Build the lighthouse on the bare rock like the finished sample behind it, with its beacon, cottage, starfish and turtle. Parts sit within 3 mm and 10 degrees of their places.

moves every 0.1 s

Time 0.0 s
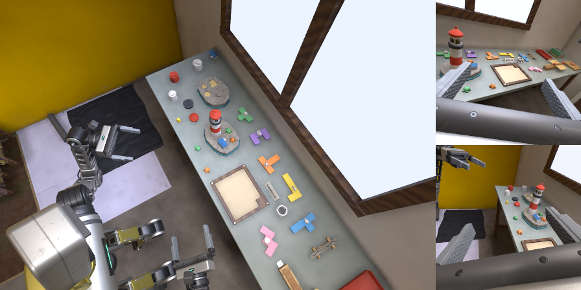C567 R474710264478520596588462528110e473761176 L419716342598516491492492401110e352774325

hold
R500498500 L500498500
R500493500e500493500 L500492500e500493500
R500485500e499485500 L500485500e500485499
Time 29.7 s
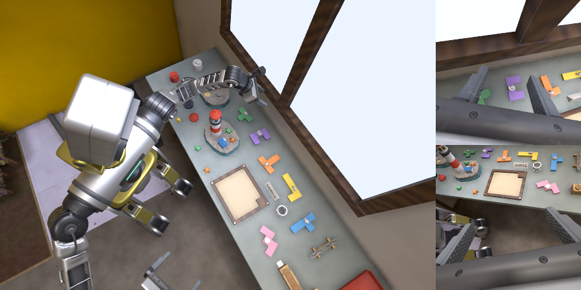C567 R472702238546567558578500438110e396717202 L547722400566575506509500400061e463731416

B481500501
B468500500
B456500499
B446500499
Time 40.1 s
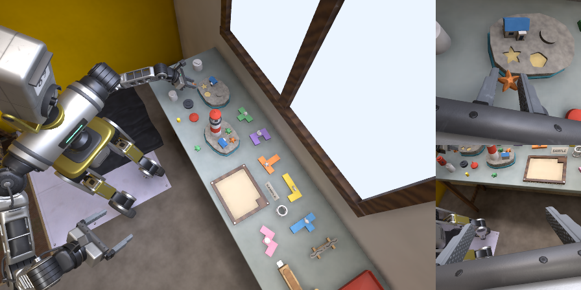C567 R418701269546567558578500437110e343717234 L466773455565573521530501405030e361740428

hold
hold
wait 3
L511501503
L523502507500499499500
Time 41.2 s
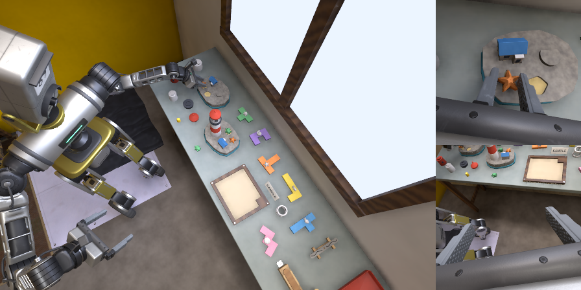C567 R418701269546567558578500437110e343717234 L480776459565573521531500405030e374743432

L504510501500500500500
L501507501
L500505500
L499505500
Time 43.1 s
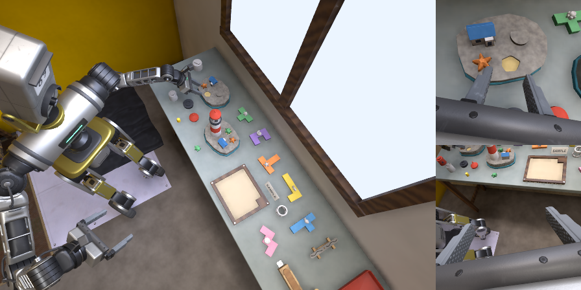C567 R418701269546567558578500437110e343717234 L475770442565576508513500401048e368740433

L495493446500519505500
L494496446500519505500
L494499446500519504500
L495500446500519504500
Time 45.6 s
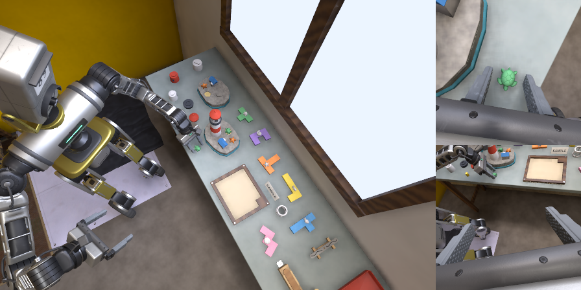C567 R418701269546567558578500437110e343717234 L473787367535587466430500428046e397747430

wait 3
L500500500500500500494
hold
hold
L500486500
L500472502500499500500
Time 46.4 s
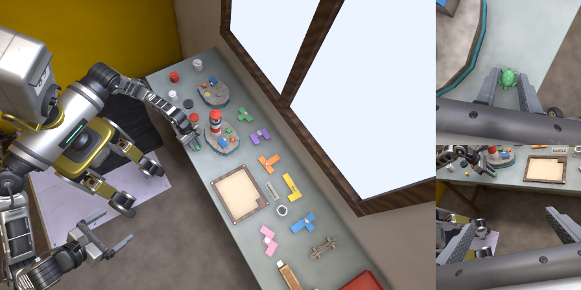C567 R418701269546567558578500437110e343717234 L472785367535587466430500428030e397747430

L499463511500497500500
L498462522500494500500
L497465534500491500500e492492514
L496470541500489500500e485492514
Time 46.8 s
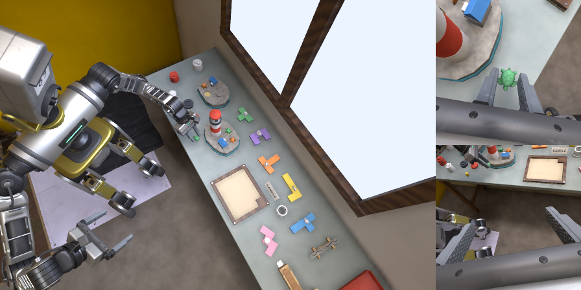C567 R418702269546567558578500437110e343717234 L472769376538587469436500423030e397744435

L495477546500488500500e480490514
L496483549500487500500e476490513
L496491552500487500500e472490510
L495498553501488500500e470491506
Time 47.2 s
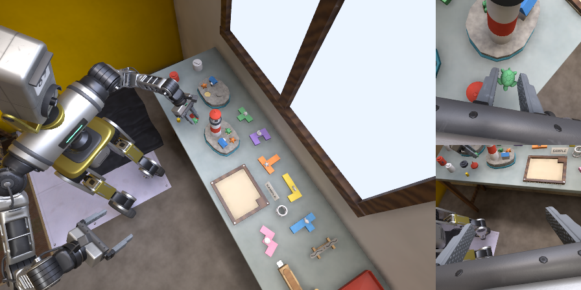C567 R418701269546567558578500437110e343717234 L470761397543587476451499413030e387740440

L494503553501488500500
L494506553500488500500
L495509552500488500500
L495513550501488500500
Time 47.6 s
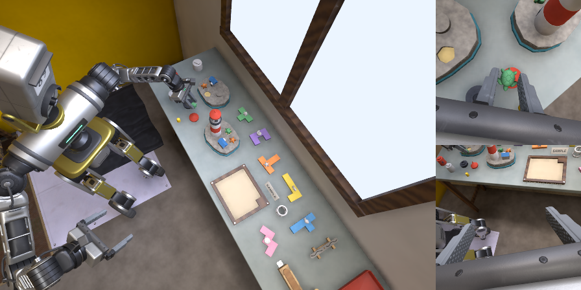C567 R418701269546567558578500437110e343717234 L468764419546587483467499405030e375737441

L496513541501490500500
L497510531500492500500
L498505517
hold
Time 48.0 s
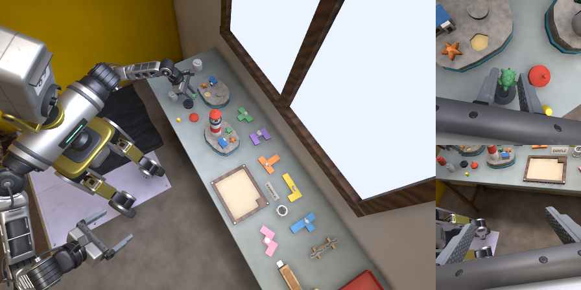C567 R418701269546567558578500437110e343717234 L466768433547587489478499402030e370736440

L500500500
hold
B501500501
B501500509
B500500525
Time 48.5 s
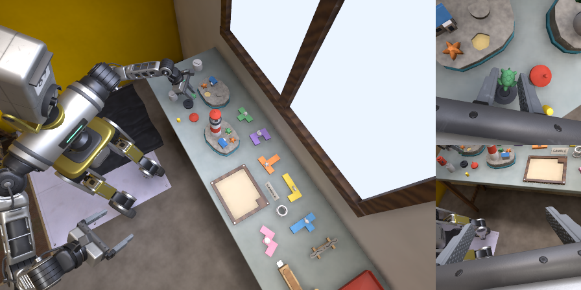C567 R419701269546567558578500438110e344717233 L466768434548587490479500402030e369736440

B500500543
R501500501 L499500501500499500500 B500500556
R501500501 B500500564
L499500501 B500500567
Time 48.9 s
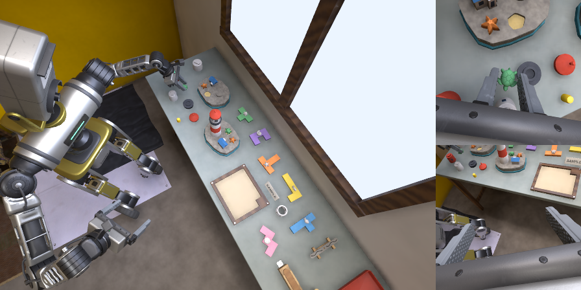C567 R431702280536567564587500451110e363717233 L452768450549587497495500400030e356736441

B500500564
B500500555
B500500542
L501500499 B500500526
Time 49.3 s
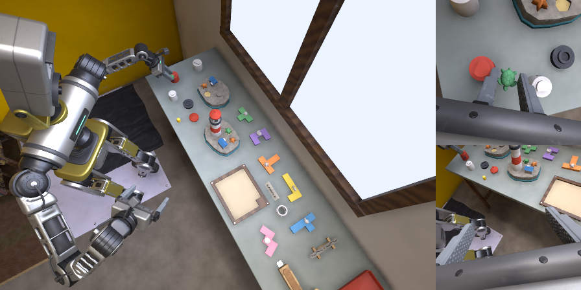C567 R442701294525567570594500466110e382717236 L435768465548587505512500401030e341735440

R500500499 B502500508
L502500499 B511500494
B526500485
R502501499 B541499480
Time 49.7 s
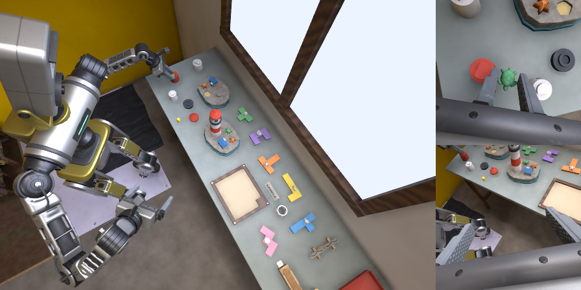C567 R446701293526567569594500466110e387717235 L440768464549587505512500401030e346736439

B552499475
B558499472
R500501499 B559499470
L500500500500501500500 B556498472
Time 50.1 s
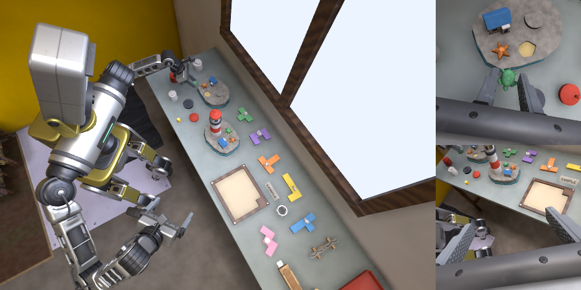C567 R465702280531567567591500458110e400717228 L472768451549587501504500400030e376736435

B548498476
R499499500 B537499482
B522500488
hold
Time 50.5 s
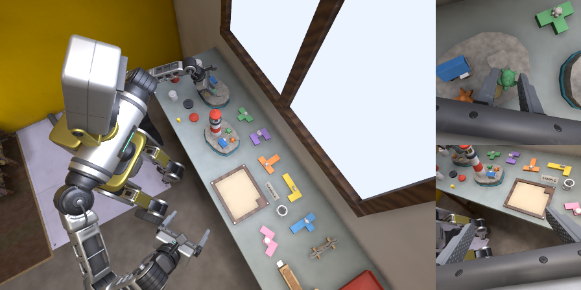C567 R477702270535567565588500453110e409717221 L494768440548588498497500400030e397736429

hold
R498499501
hold
hold
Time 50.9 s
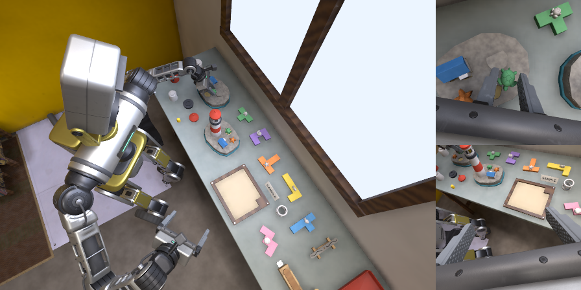C567 R476701270535567565588500453110e408717221 L493768440549587498497500400030e397736430

hold
L502500502500496500500
L504501504500491500500
L506501507500486500500
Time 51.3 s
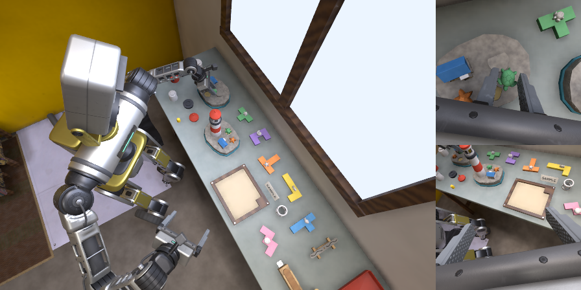C567 R476701270535567565588500453110e408717221 L494768441549587501503500400030e398737429

L507501508500482500500
L508501509500481500500
L508501509500481500500
L507502509500481500500
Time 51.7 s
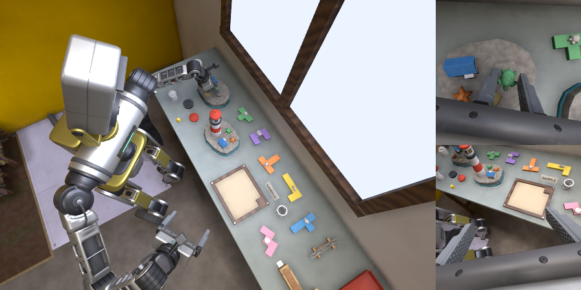C567 R476701270535567565588500453110e408717221 L497768444547587514529499404030e403741426

L507502508500481500500
L507501508501481500500
L507501508501481500500e517506500
L507502508500482500500e515500507
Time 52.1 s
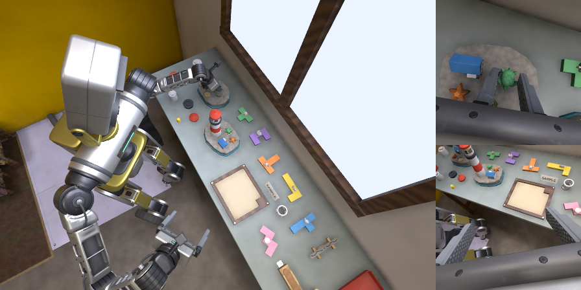C567 R476701270535567565588500453110e408717221 L500769448541587527555500417030e410745424

L507502509500482500500e514497511
L506502509500481500500e514492517
L505502507500481500500e513487525
L504502506500482500500e512483528
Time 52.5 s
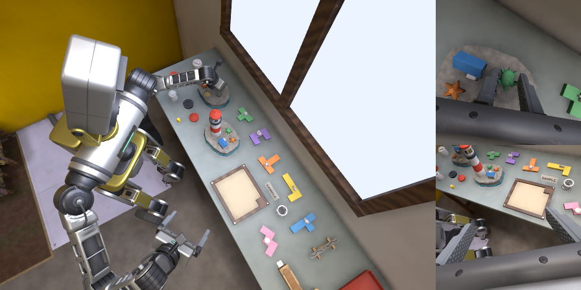C567 R476702270535567565588500453110e408717221 L503770451532587537576500435030e416742431

L502502504500481500500e513483525
L499502501499481500500e513485520
L496502499499481500500e512489515
L493502496499481500500e510492510
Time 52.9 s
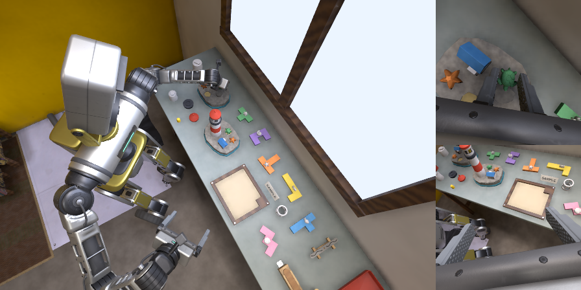C567 R476702270535567565588500453110e408717221 L503771452521587544591500458030e421736440

L491502494500481500500e510494507
L490502493500481500500e509496505
L490502493500481500500e510498503
L490501493499481500500e510498502
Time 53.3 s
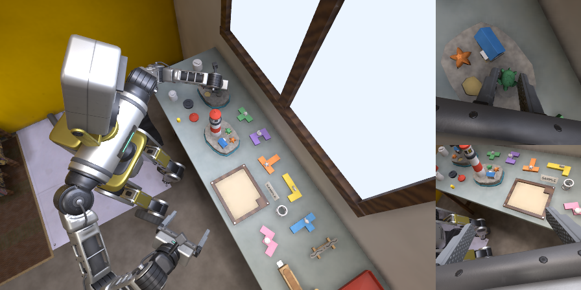C567 R476701270535567565588500453110e408717221 L499772450508587548599500485030e425734442

L490501493499481500500e510498503
L490502493500481500500e510498502
L490501493500482501500e510498501
L490501493500482500500e509497503
